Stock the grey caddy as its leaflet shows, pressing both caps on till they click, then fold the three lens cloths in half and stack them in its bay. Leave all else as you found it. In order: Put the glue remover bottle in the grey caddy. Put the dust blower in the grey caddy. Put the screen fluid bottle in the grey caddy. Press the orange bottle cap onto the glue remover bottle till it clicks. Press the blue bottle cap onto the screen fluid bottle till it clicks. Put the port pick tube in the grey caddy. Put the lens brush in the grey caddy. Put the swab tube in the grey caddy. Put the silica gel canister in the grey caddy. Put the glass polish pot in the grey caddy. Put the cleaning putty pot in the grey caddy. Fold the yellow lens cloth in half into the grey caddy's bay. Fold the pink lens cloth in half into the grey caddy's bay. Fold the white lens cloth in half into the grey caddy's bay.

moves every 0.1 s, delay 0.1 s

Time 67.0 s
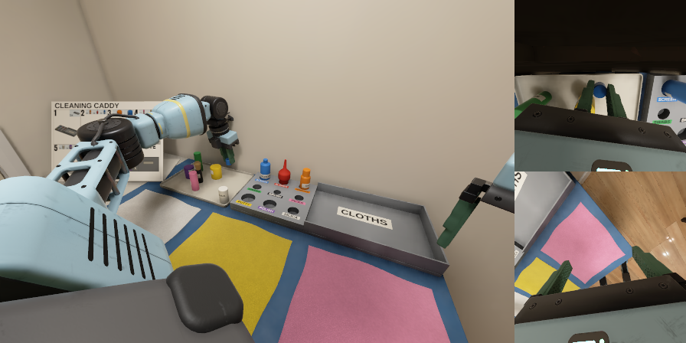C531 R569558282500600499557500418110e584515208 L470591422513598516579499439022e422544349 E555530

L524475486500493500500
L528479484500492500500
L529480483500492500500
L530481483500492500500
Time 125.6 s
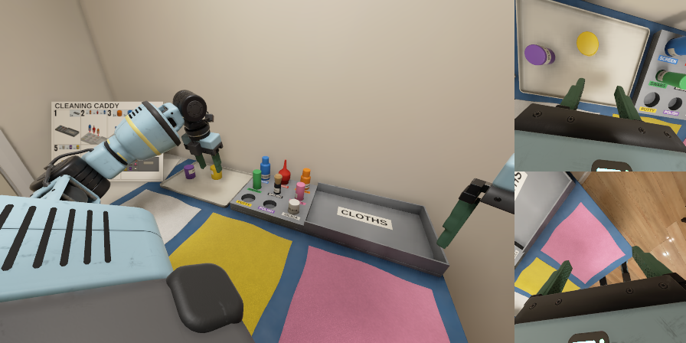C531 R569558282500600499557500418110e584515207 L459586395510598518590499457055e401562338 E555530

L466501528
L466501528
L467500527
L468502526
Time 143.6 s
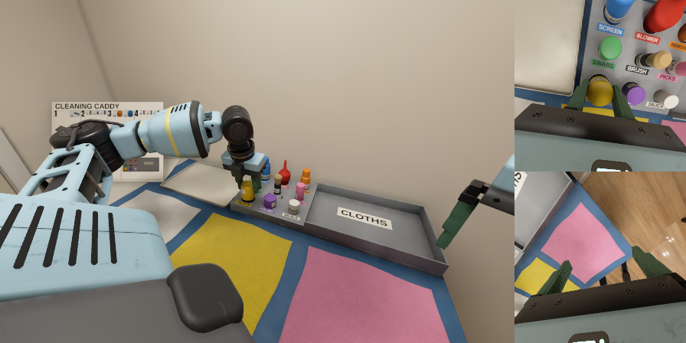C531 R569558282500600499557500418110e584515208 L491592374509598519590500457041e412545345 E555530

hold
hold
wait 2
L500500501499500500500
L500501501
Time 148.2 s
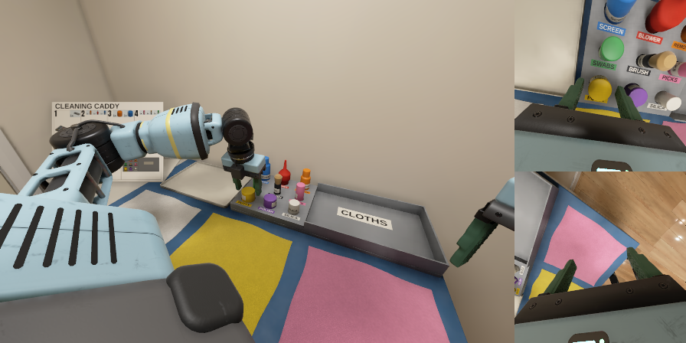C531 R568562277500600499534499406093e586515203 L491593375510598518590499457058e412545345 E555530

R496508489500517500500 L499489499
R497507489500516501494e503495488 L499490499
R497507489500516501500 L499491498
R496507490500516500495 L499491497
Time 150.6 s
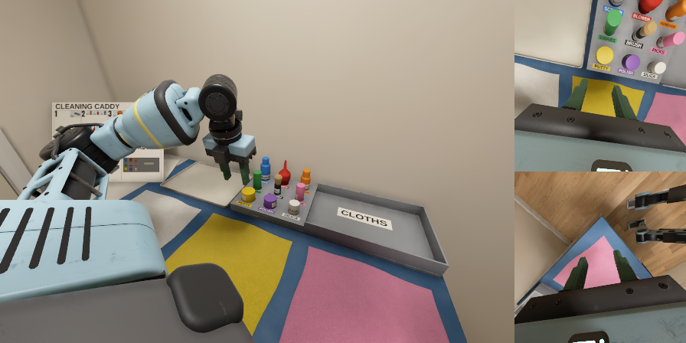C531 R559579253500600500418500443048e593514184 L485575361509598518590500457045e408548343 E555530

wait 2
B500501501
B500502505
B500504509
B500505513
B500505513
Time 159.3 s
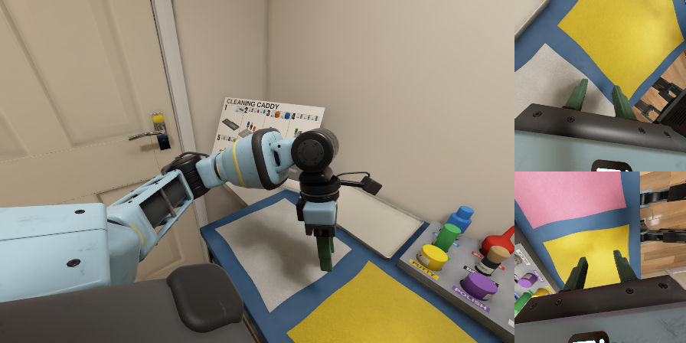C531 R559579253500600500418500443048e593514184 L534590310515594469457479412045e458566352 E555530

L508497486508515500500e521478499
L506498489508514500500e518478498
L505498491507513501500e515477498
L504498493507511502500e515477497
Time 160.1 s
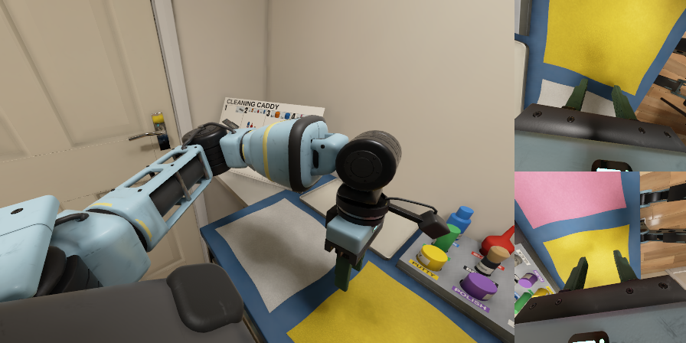C531 R559579253500600500418500443048e593514185 L539589302504599488425495434045e473547350 E555530

L501499500505505501500e505484496
L500499501505505501500
L500499501504504502500e506489496
L500499501503503501500
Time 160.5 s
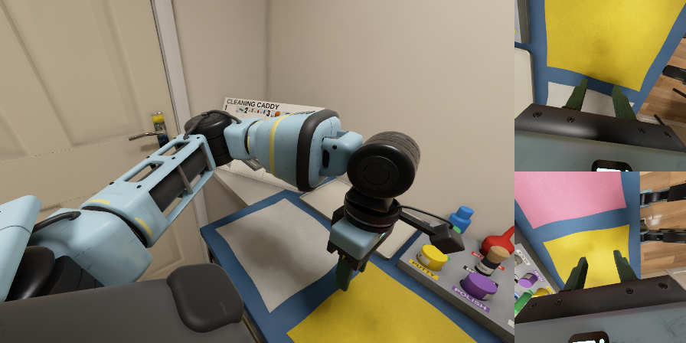C531 R559579253500600500418500443048e593514185 L540588302502600496420499441045e476541349 E555530

L500499501502502500500e501492498
L500500501501502501500
L500500500501501501500
hold
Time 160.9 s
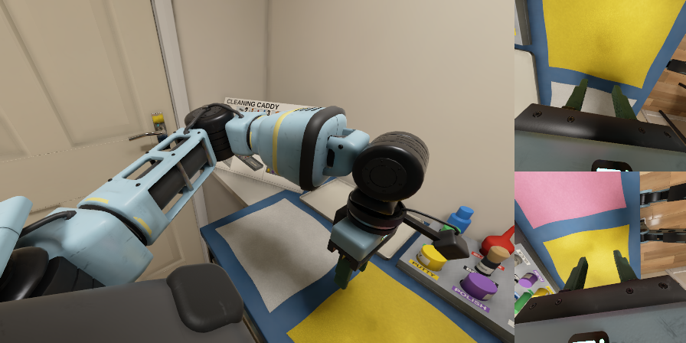C531 R559579253500600500418500443048e593514184 L540588302500600500417500444045e477537348 E555530

L500500500
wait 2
E492502
E470508
E438517
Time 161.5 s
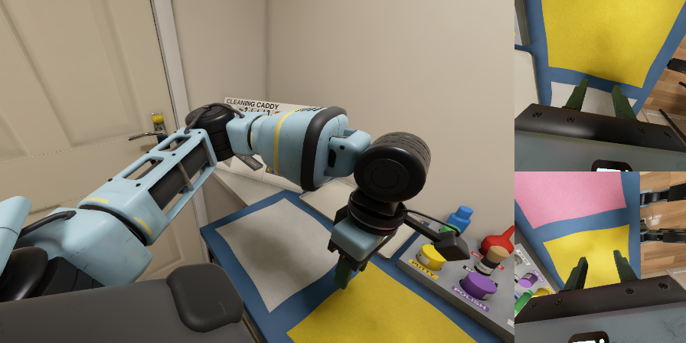C531 R559579253500600500418500442048e594514185 L539588302500600500418500443045e476537348 E555530

E405526
E380533
E367537
E368536
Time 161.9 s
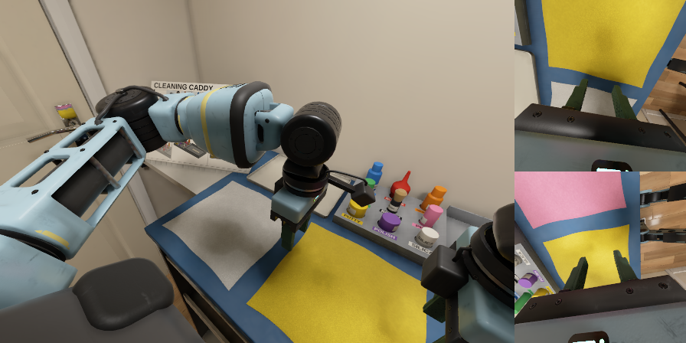C536 R547577273500600500443500418048e602512220 L511586312500600500442500419045e437535333 E535535

E384532
E412524
E448514
hold
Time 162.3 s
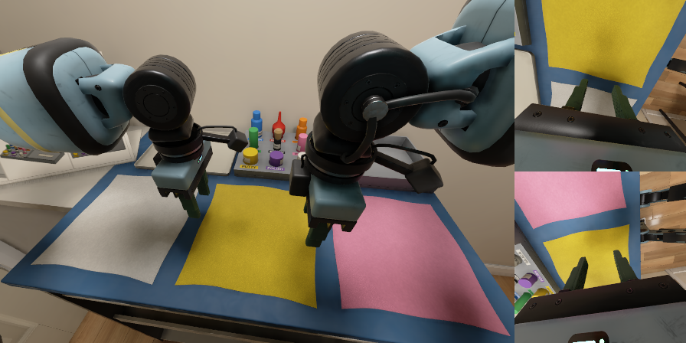C544 R520574291500600500487500401048e594509270 L471583310500600500486500401045e395532294 E507543

hold
hold
hold
hold
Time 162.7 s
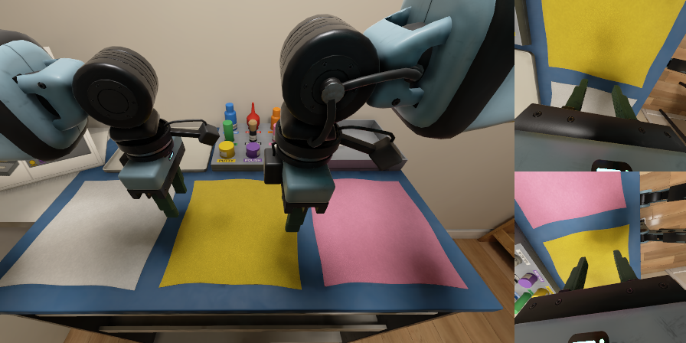C546 R512573294500600500500500400048e587509283 L460582306500600500499500400045e387531280 E500545

hold
R501503502 L501502500
R503508505 L501504500
R505515510 L502507501
R506520514 L502510501
R507522515500501500500 L502512500
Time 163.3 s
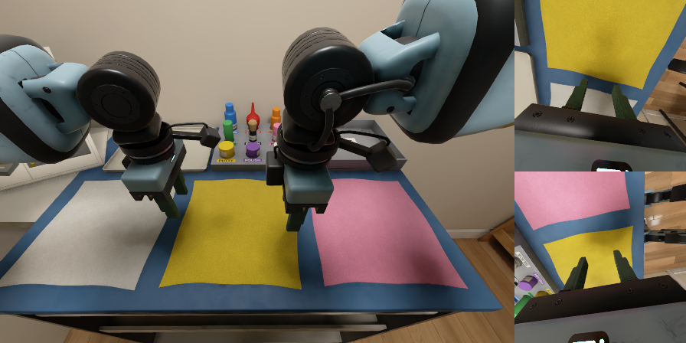C546 R513577296500600500500500400048e588511283 L461584306500600500499500400045e387532281 E500545

R508523515 L502512500500500499500
R507525513 L502514500
R505527511 L502518500
R503527507e501511504 L502522500
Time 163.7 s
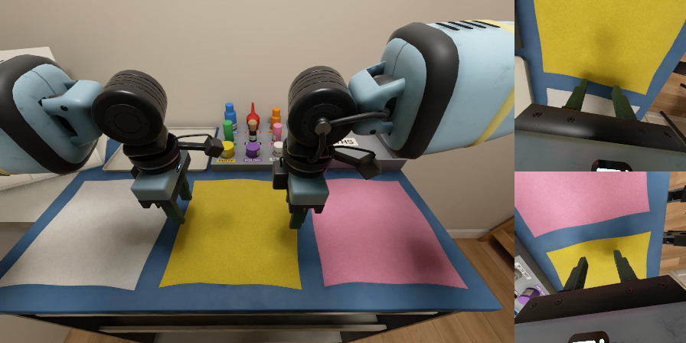C546 R516587302500600500499500400048e590517286 L462589306500600500499500400045e387535281 E500545

R501525503 L501522501e499508501
R500519501 L500516500e499504500
R500512500 L500509500
R500505500 L500505500
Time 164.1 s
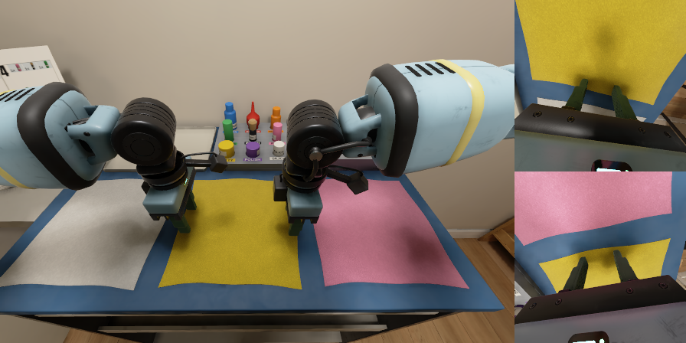C546 R517598304500600500499500400048e589522288 L462598306500600500499500400045e388538282 E500545

hold
hold
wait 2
R500501501 L500501500
R500502500 L500502500
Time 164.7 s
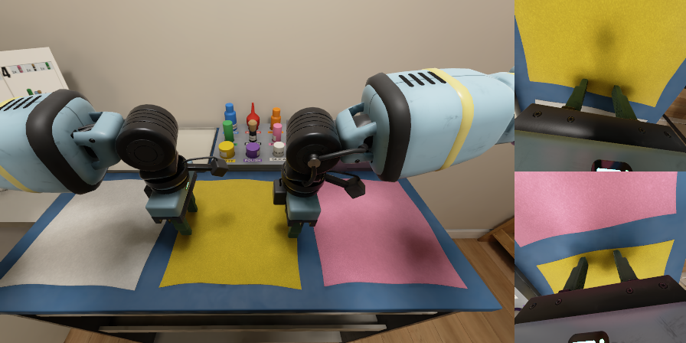C546 R517599304500600500499500400048e589523288 L462599306500600500499500400045e388539282 E500545

R500503500 L500503500
R500503500 L500503500
R500503500 L500503500
R500503500 L500503500
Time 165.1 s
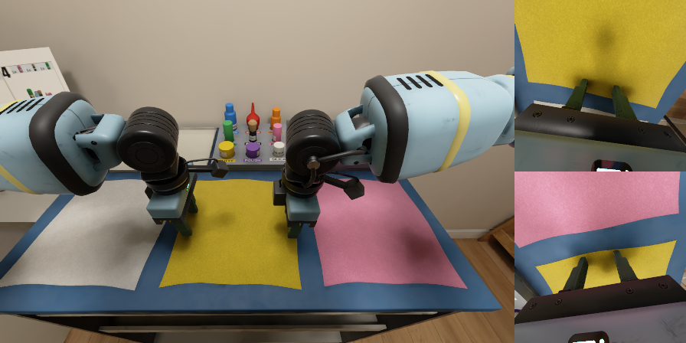C546 R517600304500600500499500400048e589523288 L462600306500600500499500400045e388540282 E500545

R500504500500500500497 L500503500
L500503500
R500503501 L500504500
L500504500500500500500
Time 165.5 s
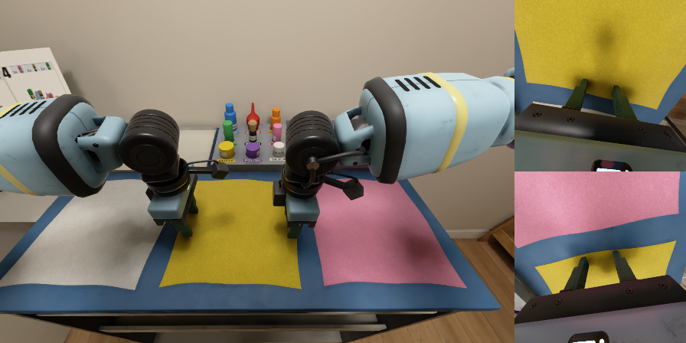C546 R517601304500600500499500400045e589524289 L462601306500600500499500400045e388540282 E500545

L500503500
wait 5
R500502501500500500494 L500503500500500500494
hold
R500503501
hold
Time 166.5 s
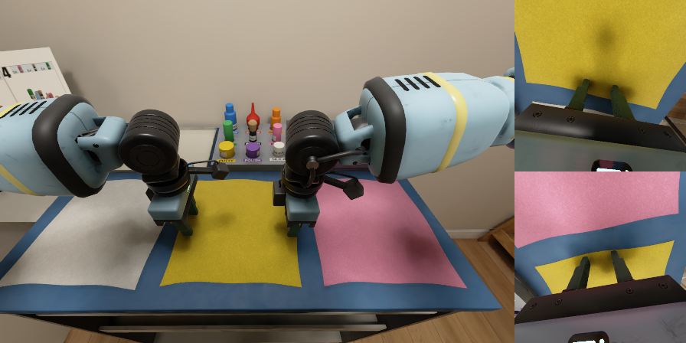C546 R517601304500600499499499400040e589524289 L462601306500600500499500400039e388540282 E500545

R500503501501500500495 L500503501500500500495
hold
hold
hold
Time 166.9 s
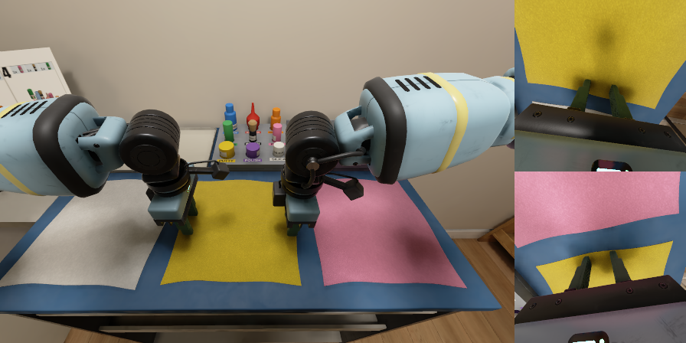C546 R517601304500600500499500400035e589524289 L462601306500600500499500400035e388540283 E500545

R501503501500501500494 L500503501500500500494
hold
R501503501500500500500
hold
R500503501500500500494 L500503501500500500494
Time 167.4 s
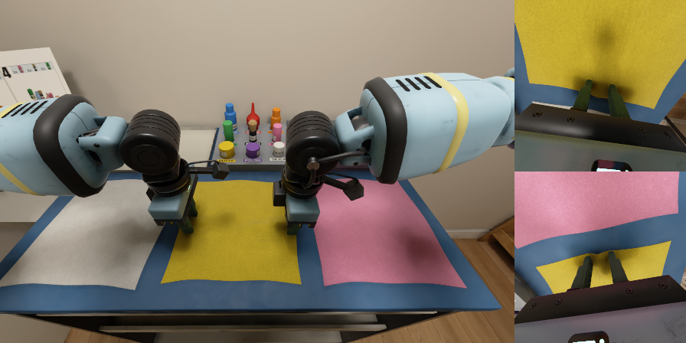C546 R517601304500600500499500400030e589524289 L462601306500600500499500400030e388540283 E500545

hold
R501504501
hold
R501503501500500500495 L500503500500500500495
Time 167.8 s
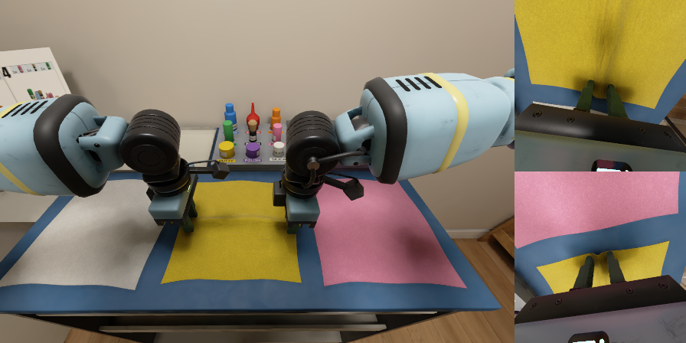C546 R517601304500600500499500400024e589524289 L462601306500600500499500400024e388540283 E500545

hold
L499504500
hold
R500503501501500500493 L499503500500500500493
hold
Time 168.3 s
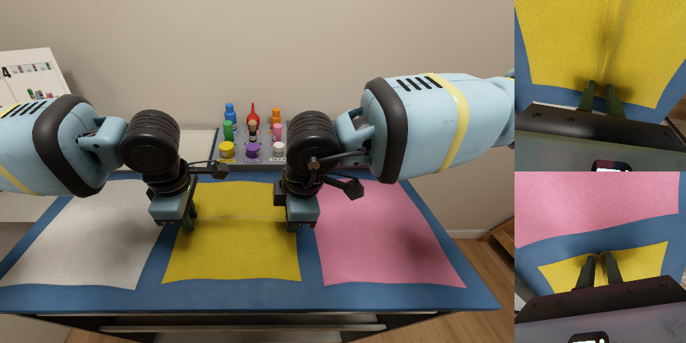C546 R517601304500600500499500400014e589524289 L462601306500600501499501400014e388540283 E500545

R501504501
hold
R501503501500500499496 L500503500499500500496
L500504500
hold
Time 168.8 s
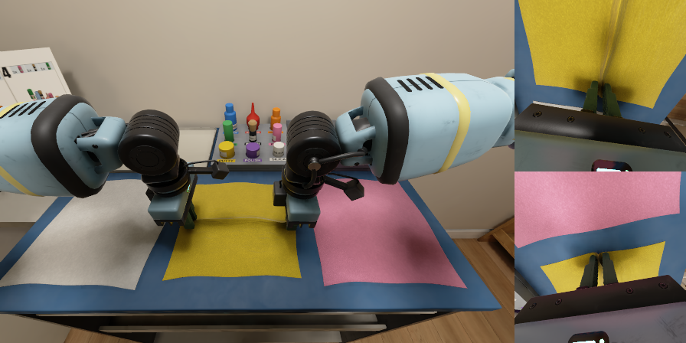C546 R517601304500600500499500400010e589524289 L462601306500600501499501400010e388541282 E500545

L499503500
R500504500499500500497 L499503500500501500496
hold
R501503500500500500500 L500504500499500500504
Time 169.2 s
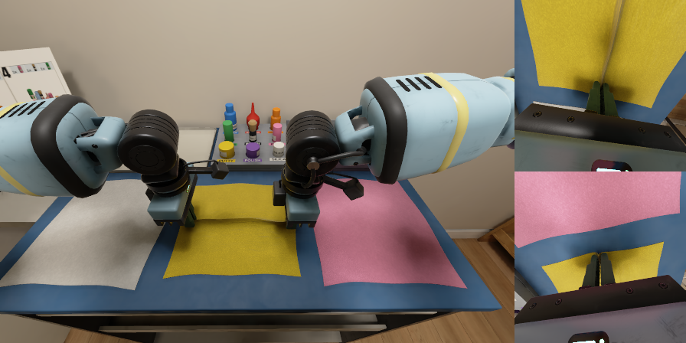C546 R517601304500600500499500400005e589524288 L462601306501600501499501400003e388541282 E500545

hold
R501503500500500500495 L500503500500500500495
hold
hold
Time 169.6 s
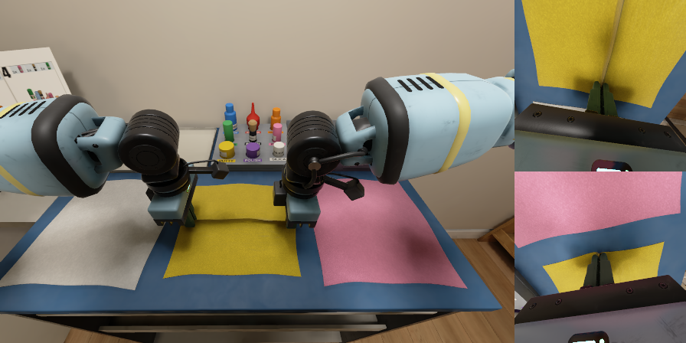C546 R517601305499600501499501400002e590524288 L462601306501600501499501400002e388541282 E500545

hold
R501504500
hold
hold
R501503500
L499504500
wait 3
R501500500 L500500500
R501496500 L500495500
R500488500 L500488500
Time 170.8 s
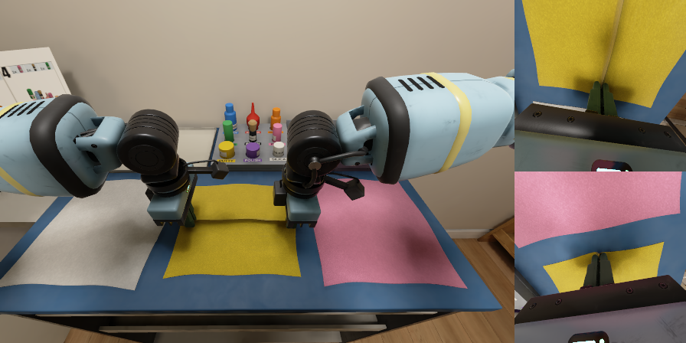C546 R517600304500600500499500400002e590524288 L462601306501600501499501400002e388541282 E500545

R500480499 L499481500
R500477500 L499477500
R500477500 L500477500
R500477500 L500477500
